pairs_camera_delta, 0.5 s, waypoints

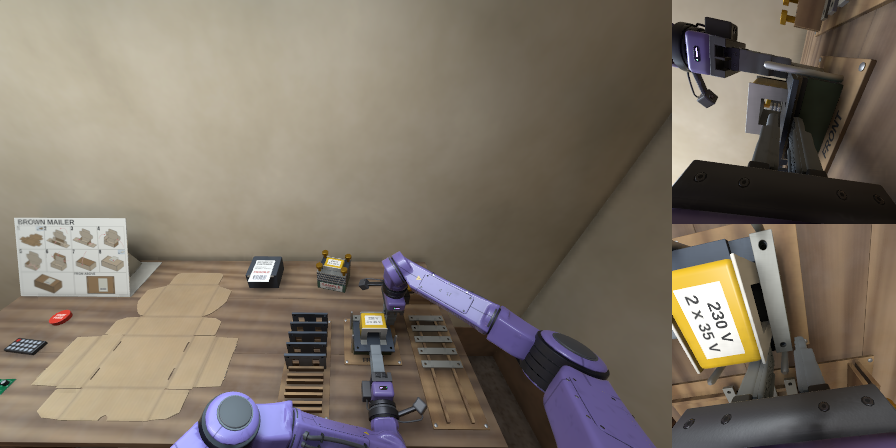R 167 294 732, 0 83 55, 0 -55 83, 27. L 111 362 651, 1 -54 84, 0 84 54, 16. Base. Camera 1565, 0 -83 -56

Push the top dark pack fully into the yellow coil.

R: position x=+88 y=+5 z=-38 rotation rx=+0.1 ry=+0.3 rz=+0.3 | L: position x=+0 y=+0 z=-16 rotation rx=-0.5 ry=-0.1 rz=+0.0 | base forward=+0 left=+0 turn_left=+0.0
